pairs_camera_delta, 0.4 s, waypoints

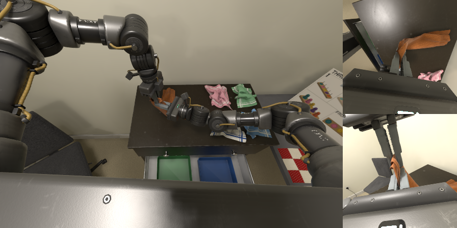R -66 -52 637, -91 -29 29, 41 -77 50, 4. L -67 -69 609, 13 58 81, 41 -77 49, 6. Base. Camera 1051, 0 -54 -84

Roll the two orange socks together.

R: position x=+1 y=-1 z=+1 rotation rx=-0.1 ry=+0.2 rz=+0.2 grip=-4 | L: position x=+0 y=+1 z=+0 grip=+34 | base forward=+0 left=+0 turn_left=+0.0
